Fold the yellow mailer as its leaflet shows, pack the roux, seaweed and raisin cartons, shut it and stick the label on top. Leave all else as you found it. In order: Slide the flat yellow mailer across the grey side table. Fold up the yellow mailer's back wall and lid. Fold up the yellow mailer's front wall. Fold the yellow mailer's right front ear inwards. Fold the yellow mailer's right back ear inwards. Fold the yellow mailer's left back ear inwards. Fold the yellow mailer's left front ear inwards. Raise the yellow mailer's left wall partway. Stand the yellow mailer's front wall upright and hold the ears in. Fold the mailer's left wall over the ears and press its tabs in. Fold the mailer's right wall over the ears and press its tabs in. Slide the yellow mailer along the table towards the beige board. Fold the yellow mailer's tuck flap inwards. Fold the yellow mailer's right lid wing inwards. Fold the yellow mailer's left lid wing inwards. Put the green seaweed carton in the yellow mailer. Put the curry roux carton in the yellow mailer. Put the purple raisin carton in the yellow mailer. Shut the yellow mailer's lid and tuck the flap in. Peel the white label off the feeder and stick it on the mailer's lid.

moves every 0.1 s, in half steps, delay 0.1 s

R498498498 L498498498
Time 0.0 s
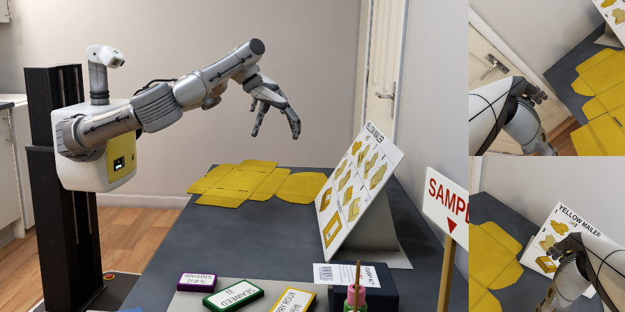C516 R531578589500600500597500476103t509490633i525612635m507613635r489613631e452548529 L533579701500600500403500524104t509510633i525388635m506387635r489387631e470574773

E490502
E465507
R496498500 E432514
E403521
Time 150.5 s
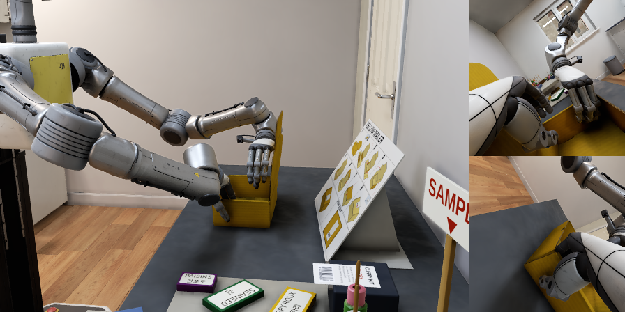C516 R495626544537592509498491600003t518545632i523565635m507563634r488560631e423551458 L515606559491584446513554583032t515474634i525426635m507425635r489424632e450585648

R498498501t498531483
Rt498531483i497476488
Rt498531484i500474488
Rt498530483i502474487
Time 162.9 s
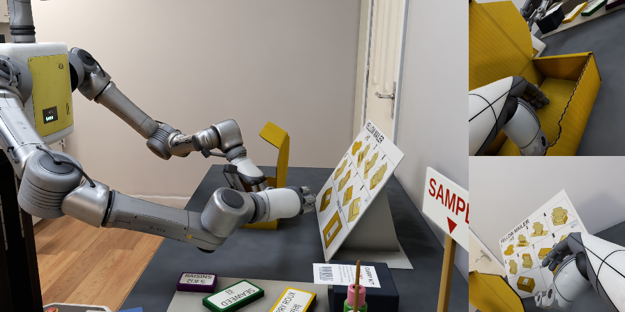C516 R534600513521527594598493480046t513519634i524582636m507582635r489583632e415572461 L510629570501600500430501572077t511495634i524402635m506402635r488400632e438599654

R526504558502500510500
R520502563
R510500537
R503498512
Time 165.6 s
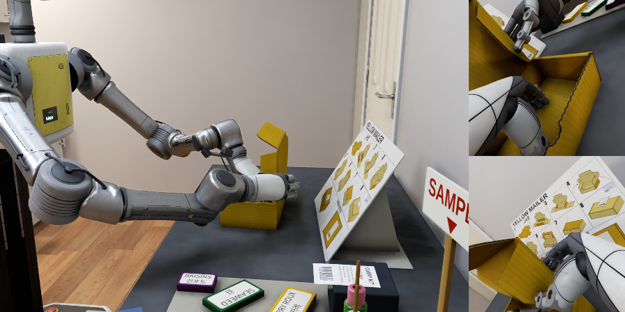C516 R528601546519526595598500480036t515527633i524577634m507582634r489582632e415580466 L510629570501600500430501572077t511495634i524402635m506402635r488400632e438599653

R506502513t500507499i500495500m500495500r500496500
R505500511t498496502i501500501r500493500
R504500509t498496502r500493500
R502500510t499499501i500499500m500498500r500494500
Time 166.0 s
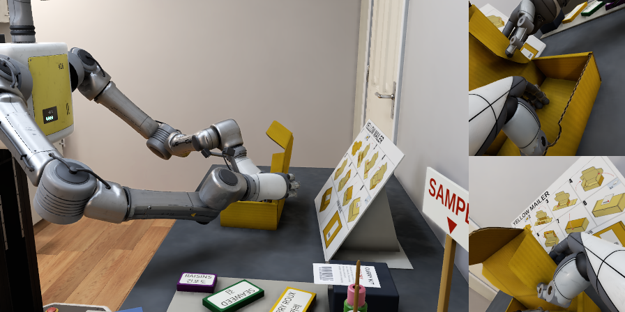C516 R529601548520526595598500480029t515530633i525574635m507577634r489575632e416580468 L510629570501600500430501572077t511495634i524402635m506402635r488400632e438599653

R501500508t500502500i500498500m500497500r500495500
R503500507t500503499
Rt500503499i500498500m500498500
Rt500503500i500498500m500498501r500498500
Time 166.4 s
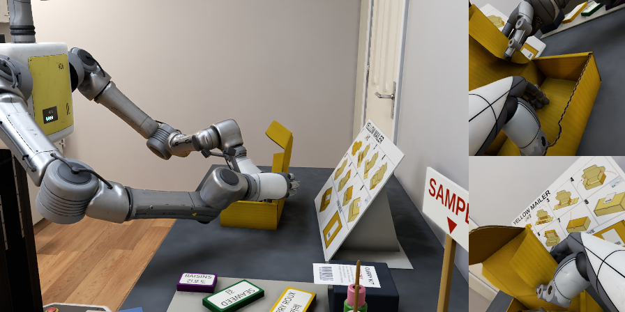C516 R530601549520526595598500480025t515531633i525572635m506574634r489570632e417580469 L510629570501600500430501572077t511495634i524402635m506402635r488400632e438599653

Rt500503500m500499500 L501500502500500500500
Rt500503500m500498500
Rt500504500i500497500m500498500r500498500
Rt500504499m500498500
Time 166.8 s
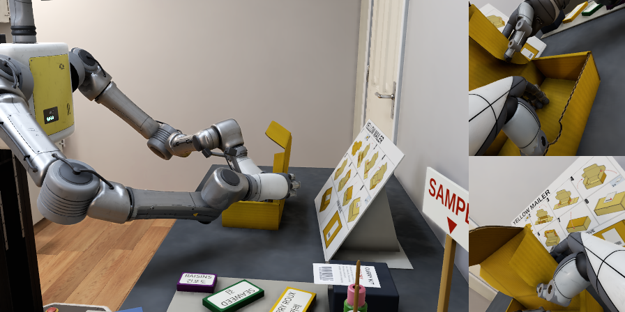C516 R530601549520526595598500480023t516532633i525571635m506572635r489569632e417580469 L511629570501600500430501572079t511496634i524401635m506401635r488400632e438599654

Rt500505499i500496499m500498500r500498500
Rt500507499i500495499m500497500r500497500
R498498501t500506499i500496499r500498500 L496502502
R495498498t500501500i500499500m500501500r500500499 L495512502501500502500
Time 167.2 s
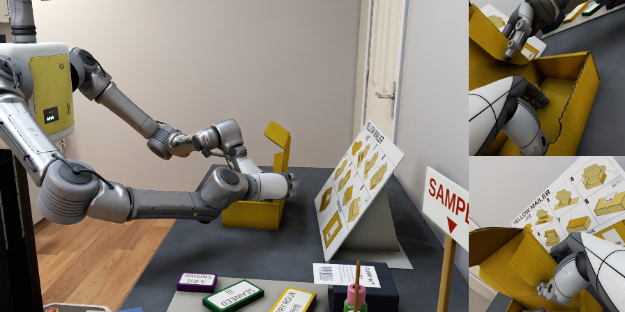C516 R530601549520526595598500480017t516535634i525568635m506569635r489567632e417580469 L511629570501600500430501572079t511496634i524401635m506401635r488400632e438599654

R494498496t500499500i500501500m500501500r500501500 L493520503500500504500
R497498499t500498500m500502500 L493522503
R502500504t500501500i500499500m500499500r500498500 L493522503
R501502506r500498500
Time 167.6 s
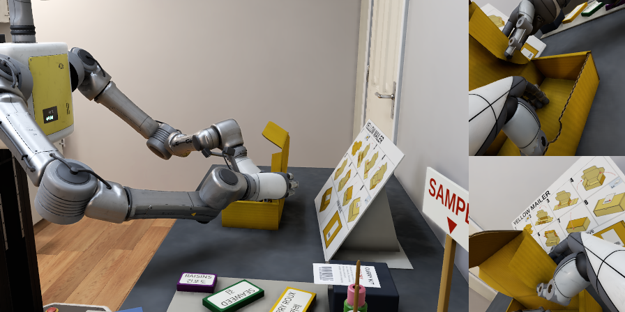C516 R529601548520526595598500480021t516532634i525569635m506571635r489568632e416580468 L510629570501600500431501572079t511496634i524401635m506400635r488400632e438599654

R501502506t500499500i500500501r500500499
Rt500499500i500501500r500498499
R501500506t501515496i499492498m500497499r500496499
Rt503532488i498483494m500492497r500496499
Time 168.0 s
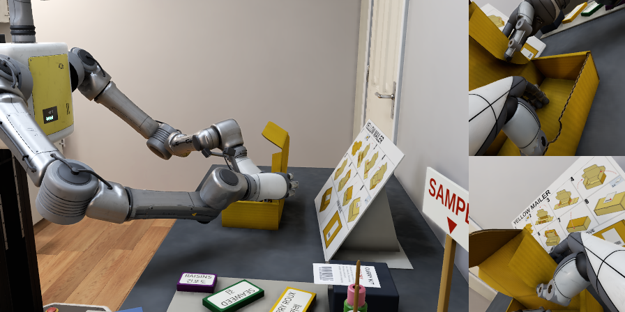C516 R529601549520526595598500480019t516533634i525568635m506569635r489567631e417581469 L510629570501600500431501572079t511496634i524401635m506400634r488400632e438599654

R500500504t505542479i497477490m500489495r500494498
R500500504t503530484i497480491r500492497
Rt502527486i497478491m499491497r500492497
R498502505t501527486
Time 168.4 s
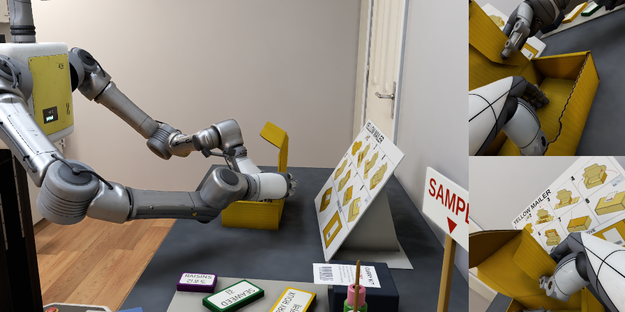C516 R530601549520526594598500480002t518546631i523564634m507565633r488564631e417581469 L510629570501600500431501572079t511496634i524401635m506400634r488400632e438599654

Rt501528486i499477490m499490497
Rt502529485i499477489m500490496r500493497
Rt501530485m500489496
Rt501530484i501477489
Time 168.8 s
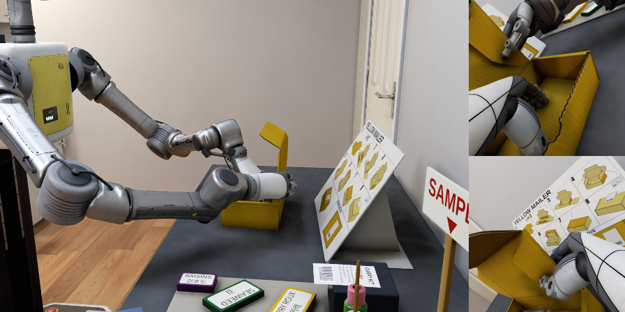C516 R530601549520526594598499480002t518545631i524563634m506563634r488563630e416581469 L510629570501600500431501572079t511496634i524401635m506400634r488400632e438599654

Rt501530485i498477490
Rt501530484
Rt500530484i502477489
Rt500531484i504477489m500490495
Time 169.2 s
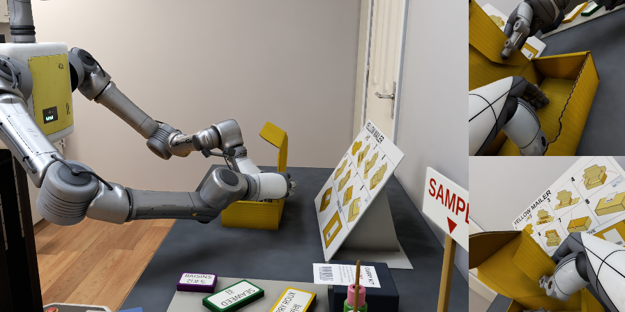C516 R530601549520526595598499480002t518544631i518562634m506563634r488563630e416581469 L510629570501600500431501572079t511496634i524401635m506400634r488400632e438599654

Rt499531484r501494498
Rt499530484
R499502507t498529485i500478490
R501500506t498522490i500483492m500493496r500495498
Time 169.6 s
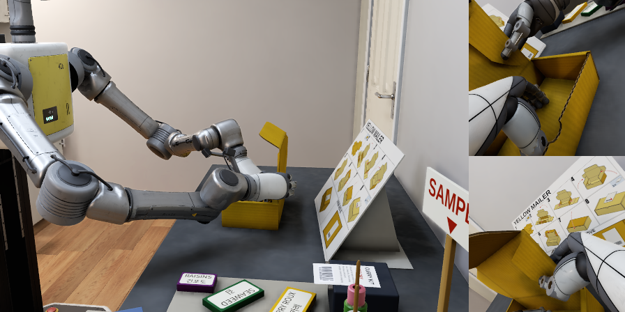C516 R530601549520526594598499480002t518544632i524562634m506563634r489563630e416581469 L510629570501600500431501572079t511496634i524401635m506400634r488400632e438599654

Rt499508497i499494498m500498499r500498499
R502500504t500501500i493501500m500500501r499500500
Ri498500500
R502500504i498500500m500500499r500501500
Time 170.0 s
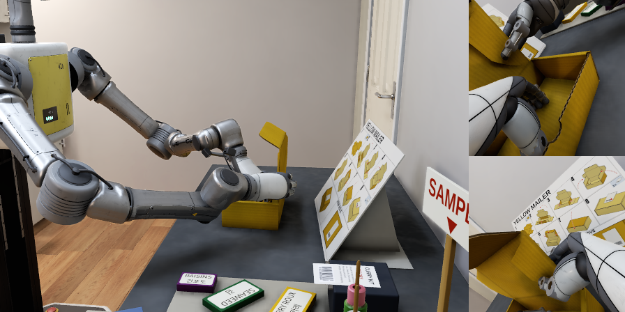C516 R530601549520526595598500480005t517542632i523563635m506563634r489563631e417581469 L510629570501600500431501572079t511496634i524401635m506400634r488400632e438599654

R503500503t500501499i499500500m500500499
Rt500500499i499501500m500502499r501502500
R503498501t499496499i499505499m500506500r500505500
R502498499t499495501i501505500m500504501r500503500
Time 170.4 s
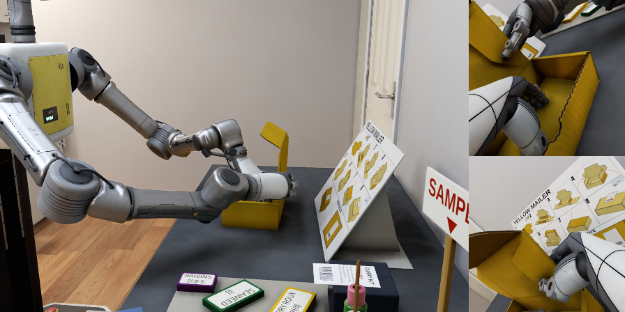C516 R530601549520526595598500480009t517540632i521565634m506566634r489566631e417581469 L510629570501600500431501572079t511496634i524401635m506400634r488400632e438599654

Rt498490501i501508500m500506501r500505500
R502498499t498490502i503506501m500504501r500504501
R500498496t498486501i502508501m500507501r500508501
R496498491i502504501m500504501r500504500
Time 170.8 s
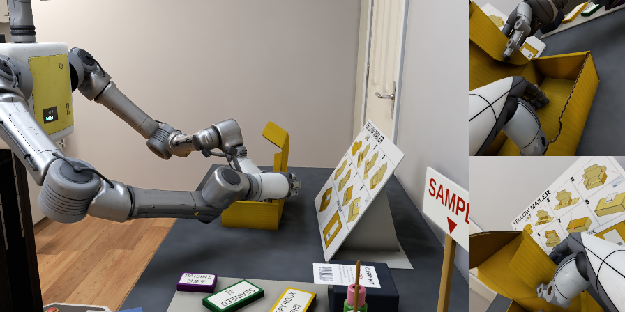C516 R531601548520526595598500480029t515527634i523574635m506573635r489572631e417580469 L510629570501600500431501572079t511496634i524401635m506400634r488400632e438599654

R488500483t498490500i501505500m500506500r500506500
R483498472i501503500m500503500r500503500
R480498456t499493500i501506500m500506500r500506500
R477498440t500498500
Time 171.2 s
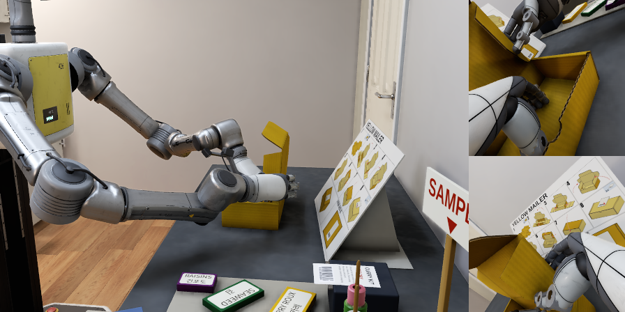C516 R527601542520526594598500479045t513517634i525579635m506578635r489578631e413579464 L510629570501600500431501572079t511496634i524401635m506400634r488400632e438599654

R475500421i500507500m500507500r500507500
R476498412i500506500m500506500r500506500
R485498443i500504500m500504500
R494500483i500501500
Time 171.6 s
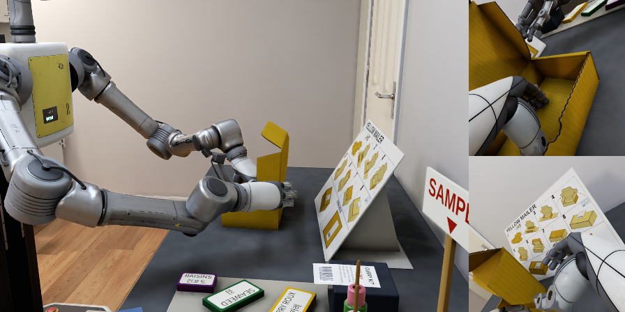C516 R523600526520526594598500480054t513516634i525586635m506586635r489585631e407575455 L510629570501600500431501572079t511496634i524401635m506400634r488400632e438599654

Ri500499500r500501500
hold
R496500502497500499500t500498500i500501500m500501500r500502500 L495520502
R472498506488504492500i500501500 L503506503501494502500
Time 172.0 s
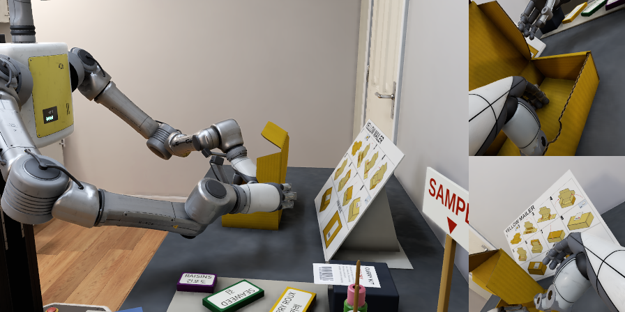C516 R523601526520527594598499480054t513516634i525586635m506586635r489586631e407575455 L510629570501600500430500572079t511496634i524401635m506400634r488400632e438599654

R445496509476508485500 L510486502501492502500t500496500i500504500m501503501r500502500
R432494509470510483500t500498500i500502500m500502500r500502500 L513456505499492503500t501491500i500506500m500503500
R431494512468508482500 L510428507498496501500t501482500i500510501m500505500r500505500
R430494514468508482500t500498500i500503500m500503500r500502500 L502422519495506498500t502471497i500516500m500508500
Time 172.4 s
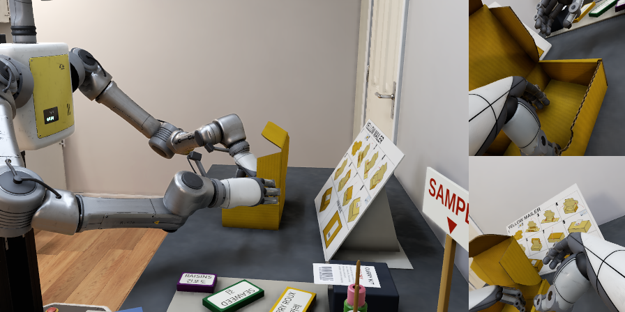C516 R510601527530543585595483475058t513514634i525588635m506588635r489589631e393580450 L513621570499600499427500569066t512488634i524407636m507404635r488402632e441596653

R431496513469508481500i500501500m500501500 L497428532488514499500t500503500i500501500m500502500r500502500
R438498517471506485500t500497500i500502500m500503500r500503500e464506488 L495442548484520498500t498508500i500498499m500501500r500503500
R446498522468506488500t500499500i500501500m500501500r500501500 L496454559480524500500t498511501i500498500m500505500r500508500
R464498532467504495500t500498500i500502500m500503500r500502500 L499466571479520507500t499504500i501500500m500503500r500505500
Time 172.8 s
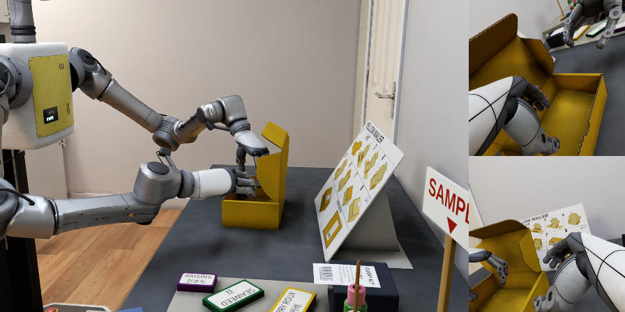C516 R497601530541558571591466475062t512511634i525590635m506590635r489591631e385581447 L512608579500599489437509577060t513486634i524411635m507409635r488408632e441592664

R477500541466502502500m500501500 L502474578475514513500t500499500i500502500m500501500r500500499
R487500545465500505500t500498500i500502500m500502500r500502500 L508482586475506522500t500499500m500501500r500501500
R494500549464500508500r500501500 L513488593477500528500i500502500m500502500r500502500
R496500550463500510500t500498500i500502500m500502500r500502500 L513490588477494528500t500497500i500502500m500501500r500505500
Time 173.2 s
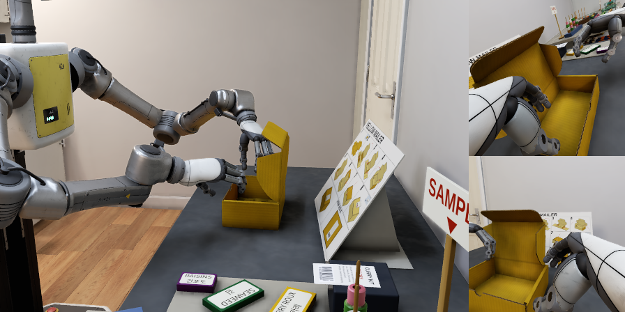C516 R494601538541575553591462483066t512510634i525592635m506592635r489593631e396571446 L514604596485595472440514579057t513485634i525413635m507412635r489411631e439589677

R499500551464498512500i500501500m500501500r500501500 L514492579477492528500t501487499i500507500m500503500
R503500551464496512500t500498500i500502500m500502500r500502500e591448540 L514492564477488528500t500499500i500501500
R509500553464494512500i500501500m500501500 L517494552477484526500t500494500i500504500m500503500r500502500
R514500555466490513500t500498500i500502500m500502500r500502500 L517496543478484525500t499505500i500498500r500501500
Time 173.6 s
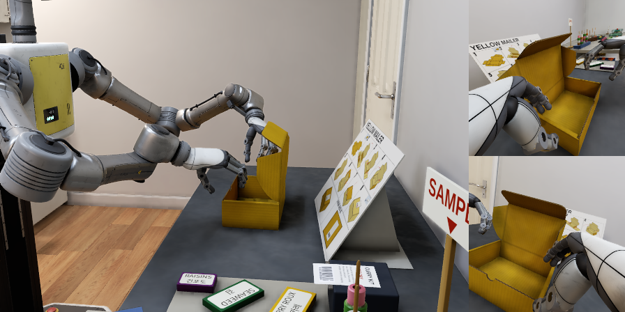C516 R495603547534588534594466493069t512508634i525593635m506594635r489594631e410563452 L516602609471585456432514572047t514479634i525417635m507414635r488414631e437588682

R518500555466488513500m500501500 L517496538478484523500i500499500m500502500r500501500
R523500556466486513500t500498500i500502500m500502500r500502500 L516494536478482523500i500499500m500501500
R525500557469486514500m500501500r500501500e577446573 L516496536478480523500t500501500m500501500r500501500
R530502552474484516500m500502500r500501500 L521496532478482523500
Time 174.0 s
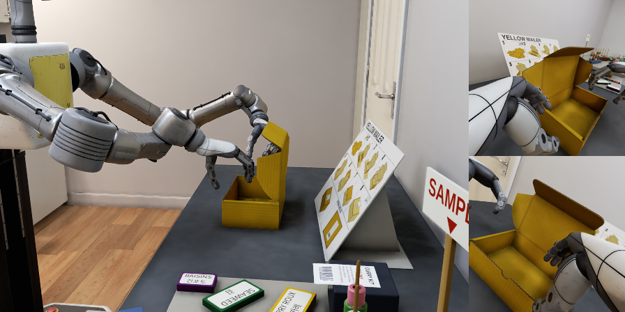C516 R500604560521597511597478511073t511506634i525595635m506596635r489596631e431550468 L521601617464568436420512558050t513482634i525416635m507416635r489415631e435589684

R537508547480480518500t500499500i500501500m500501500r500501500 L529498526478482523500t500499500i500501500m500501500r500502500
R542516540485476520500 L544500515478478519500t500496500i500503500r500501500
R546522534491476519500t500499500i500501500m500501500r500501500 L559502504479476516500t500499500i500501500m500501500r500501500
R542536525496480515500t499496500i500504500m500503500r500504500 L571506497479476516500t500496500i500502500m500501500r500501500
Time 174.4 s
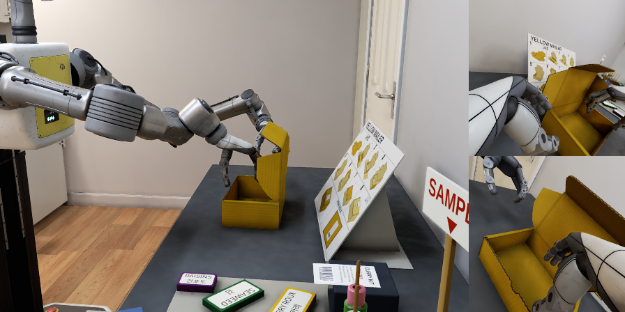C516 R507607568507600501596493527074t511506634i525596636m506596635r489597631e440543479 L529600621465552422411508546047t514480634i525418635m507417635r489416631e437589682

R532556516498484510500i500503500 L580506492479474516500t500500501i500501500m500501500
R519580507500490504500e509540533 L582506487478474514500i500501500r500501500
R509590500t500499500m500501500 L575504482480474514500t500501500m500501500r500501500
R501570497502500499500 L560504467485480511500
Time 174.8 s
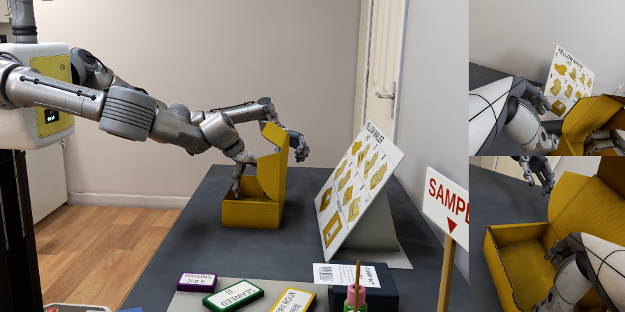C516 R513621571500600499593501537081t511502634i525599636m506599635r489601631e444545488 L547601619474533409404503528045t514480635i525419635m506418635r489417631e446583671

R497544497 L544502452490484507500
R497528497 L521498436
R497522497 L502498431501496502500
R494522496 L497498453
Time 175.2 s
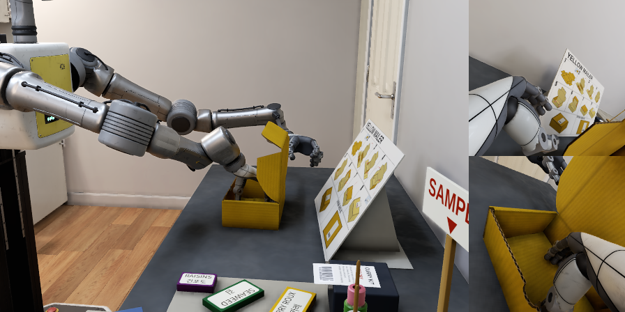C516 R514629572501600500593499537081t511502634i525599636m506599635r489601631e443554490 L555601606481525405402499519045t514480634i525419635m506419635r489418631e452579659

Ri500501500
Rm500501501 L499500498
hold
hold
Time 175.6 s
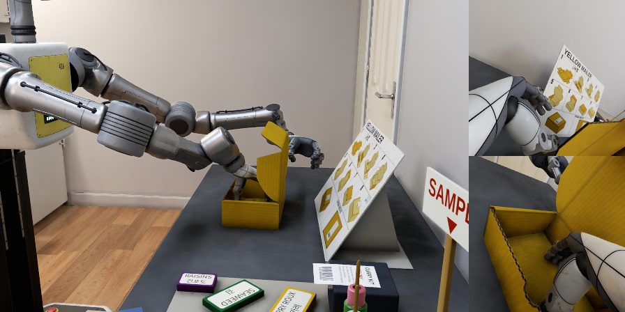C516 R514629572501600500593499537081t511502634i525599636m506599635r489601631e443554490 L555602604482526405402499519045t514480634i525419635m506419635r489418631e452579658

Rm500502502
hold
L499498498
Rt500501501m501503502
hold
Rm501504502
Rt500501500
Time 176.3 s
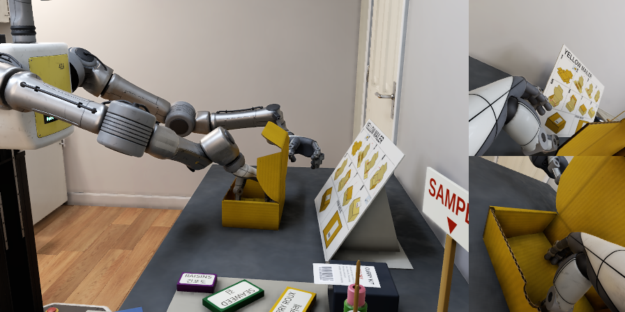C516 R514629572501600500593499537081t511502634i525600636m506598635r489601631e443554490 L555602604482526405402499519045t514480634i525419635m506419635r489418631e452579658

Rt499500500m500502501
Rt500506500i500496500m500499500 L487498499
Rt500513500i499492500m500497500 L466498502
Rt500514500i499492500 L449498503
R494522496t500512501i499495501m500498501 L445496500
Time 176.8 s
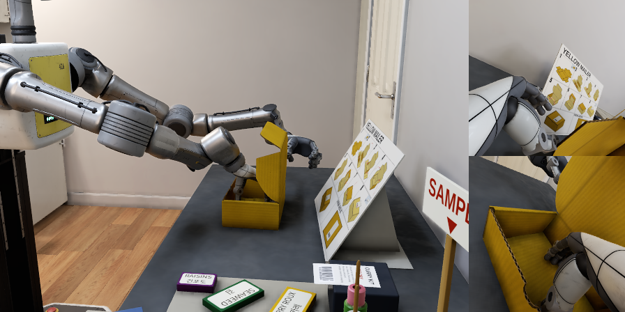C516 R514629572501600500593499537080t511502634i525598635m506598635r489601631e443554490 L550602605482526405402499519044t514479634i525419635m506419635r489418631e445588663

Rt500509501i500497501m500499501 L450496492t499503500i500497500m500498500r500498500
Rt500506500i500499500 L458496486t499505500
Rt500504500m500500501 L467498480t499508500i500497500m500497500r500497500
Rt500503500i500501500 L473498475t498511500i500497500m500496500r500496500
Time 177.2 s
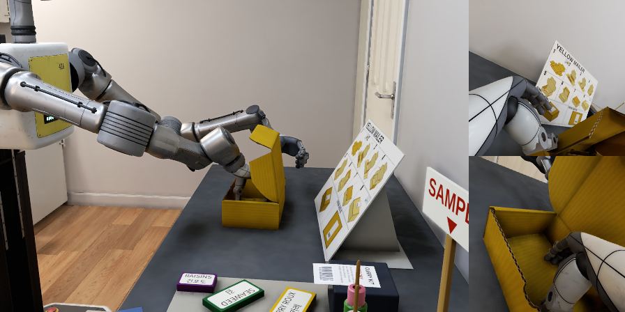C516 R514629572501600500593499537078t511503634i524597636m506598635r489601631e443554490 L542601604482526405402499518043t514477634i525417635m507417635r489417631e438595667

Rt500503500 L481498467i500498500m500498500r500498500
Rt500502500 L487498462t498514500i500496500m500496500r500496500
Ri500502500m500501500 L492500458t498509501i500499500m500499500r500499500e501504487
L494502459m500500501e502502484
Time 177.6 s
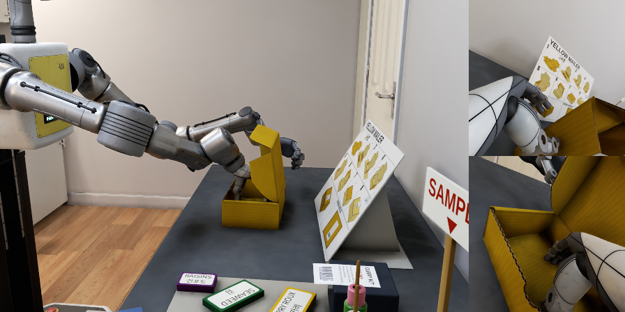C516 R514629572501600500593499537078t511503634i524597636m506598635r489601631e443554490 L537600598482526405402499519055t513485633i525414635m507414635r489413631e435599666

L499502463t501495500i500504500m500504500r500504500e504500480
L500502467t501495500
Rt500501501 L501500473t501492500i500505500m500505500r500505500
L502500479t500496500i500502500m500501500r500505500
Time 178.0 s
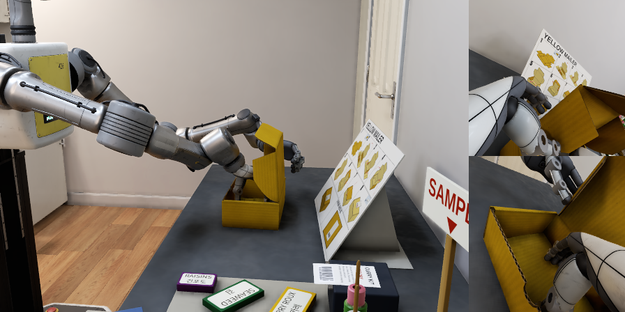C516 R514629572501600500593499537079t511503634i524597636m506599635r489601631e443554490 L537601589481526405402499519055t512487634i525416635m507416635r489416631e436599662

L502502484t500494500i500503500m500501500r500505500
L501502487t500493499i500504499m500503499
L500500489t500493499i500504499r500504500
L500500489t500494500i500504500m500504500r500504500
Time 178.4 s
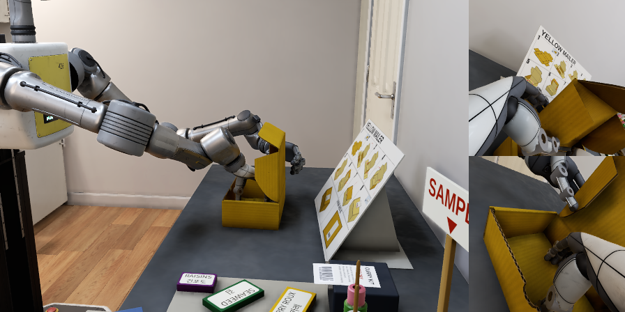C516 R514629572501600500593499537078t511503634i524597636m506599635r489601631e443554490 L537601587481526405402499519045t513481634i525421635m506419635r489421631e436599661

L500502491t500495500i500503500m500503500r500505500
L499502492t500496500i500503500m500503500
L499500494t500495500i500504500m500503500r500504500
L499500494t500495500m500503500r500503500
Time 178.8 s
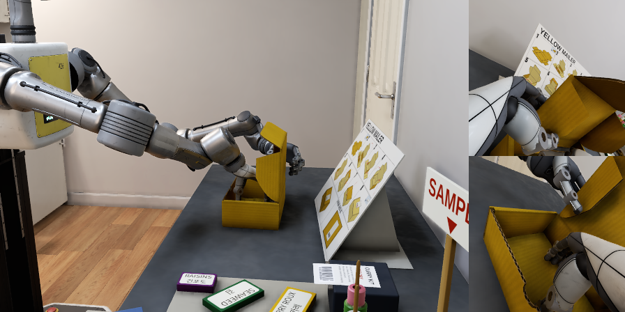C516 R514629572501600500593499537078t511503634i524597636m506599635r489601631e443554490 L537601585481526405402499519036t514477634i525425635m506423635r489426631e436599660

Li500503500m500503500r500503500
L498502496t500495499i500503500m500504500r500503500
L498502496t500495499i500503500r500503500
Lt500496499i500503500m500503500r500503500
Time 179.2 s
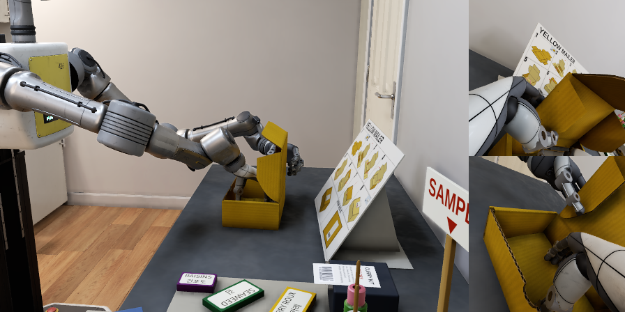C516 R514629572501600500593499537078t511503634i524597636m506599635r489601631e443554490 L537602584482526405402499519028t515472633i525429635m506427635r489430631e436600660

L500500496t500496500i500503500m500502500r500503500
Lt500496500m500502500
L500502496t500496500i500502500m500502500r500502500
Lt500496500i500503500m500503500r500503500
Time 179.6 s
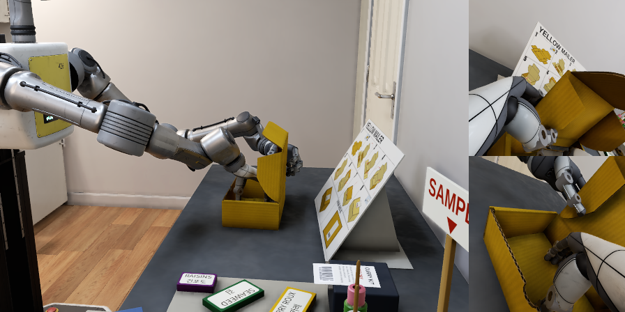C516 R514629572501600500593499537078t511503634i524597636m506599635r489601631e443554490 L537602584482526405402499519022t515469633i525432635m506430635r489433631e436600659

Lt500495499i500503499m500503499r500503500
L499500498t500494499i500504499m500504500r500503500
Lt500493499i499505499m500504500
Lt500492498m500503500r500502499
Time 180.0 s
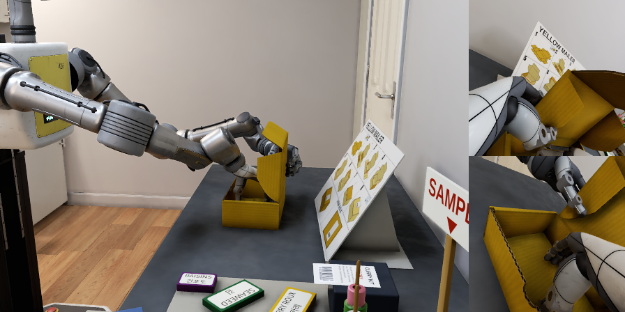C516 R514629572501600500593499537078t511503634i524597636m506599635r489601631e443554490 L537602584482526405402499519017t516467633i525434635m506433634r489435632e436600659

Lt500491498i499506499m500503499r500503499
Lt500490497i500507498m500504499
Lt500491498m500504499
Lt499492497i499506498m500504499r500503499
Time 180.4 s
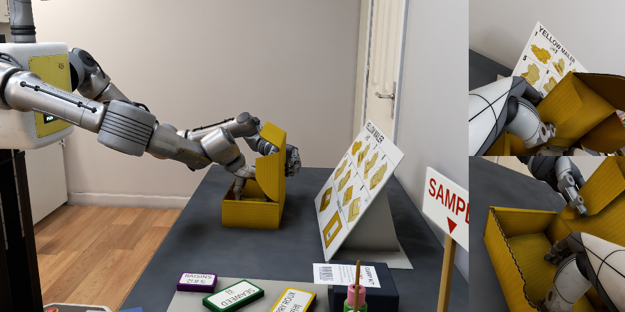C516 R514629572501600500593499537078t511503634i524597636m506599635r489601631e443554490 L537602583482526405402499519006t517461632i525439634m506437634r489438631e436600659

Lt499491497i499507498m500504499
Lt499489497i499508498m500505499r500503499
Lt499488496
L500498500t500486495i499509497m500505498r500503499
L503498501t500484494i498510496m499506497r500502499
Lt500485495i498509497m499505498
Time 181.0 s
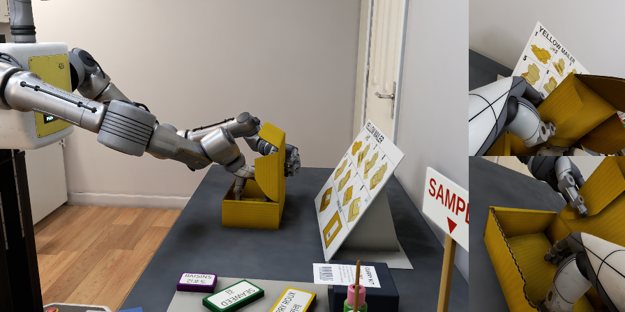C516 R514629572501600500593499537078t511503634i524597636m506599635r489601631e443554490 L537602584482526405402499519005t517461633i525440635m507439635r489439631e436600659

L503498501t500494498i499503499m500502499r500501500
Lt500500499i501500500m501500500r500499500
L503498501t500501500i501499500m501499500
Lt500499500i500501500m501500500
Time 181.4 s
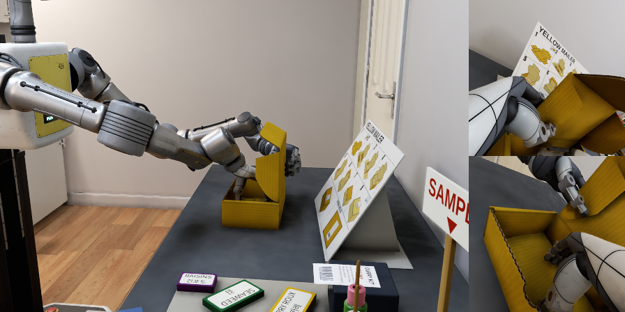C516 R514629572501600500593499537078t511503634i524597636m506599635r489601631e443554490 L537602584482526405402499519007t516463633i525439635m507439635r489438631e436599659

L503498503i499500500m500499500
Lt500498500i500499500r500499500
L503498501t500502499i500495499m499495500r500495500
Lt500500499i500496499m500498500r500497500
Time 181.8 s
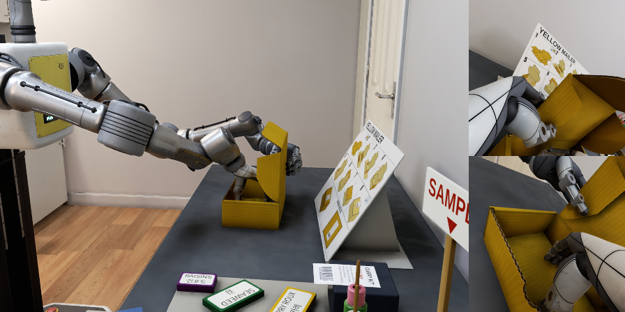C516 R514629572501600500593499537078t511503634i524597636m506599635r489601631e443554490 L538601584482526405402499519011t516464634i525437635m507437635r489437631e437599659

L502498504t500503499i500495500m500495500r500495500
L500498509t500502500
L497500519t499506500i500494501m500493500r500494501
L496500530i500497501m500496501r500497501
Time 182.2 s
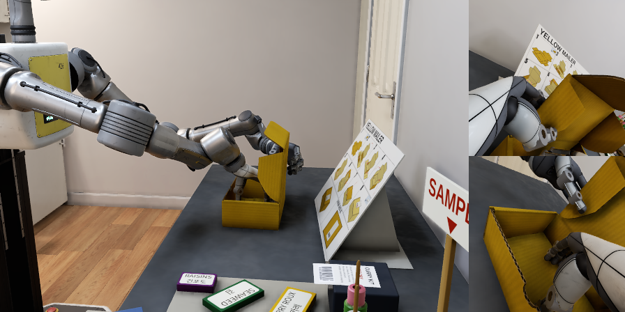C516 R514629572501600500593499537078t511503634i524597636m506599635r489601631e443554490 L538601586482526405402499519022t515470633i525432635m507432635r489431631e437599660

L498498545t499508500i500494500m500494500r500494501
L501498561i500497500m500497500r500497500
L508498580t499507501i500494500m499495500r500494500
L511500592500500500500t499505500i500492500m499493500r500493500
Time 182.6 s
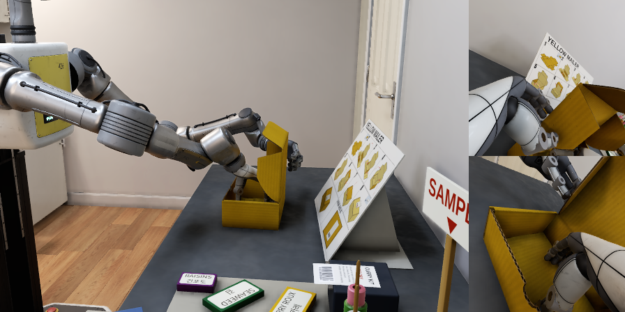C516 R514629572501600500593499537078t511503634i524597636m506599635r489601631e443554490 L538601597482526405402499519034t514477633i525427635m507427635r489426631e436598665

L509498568t499507500i500490500m500490500r500490500
Lt499506500i500491500m500491500r500491500
L500500500t499503500
hold
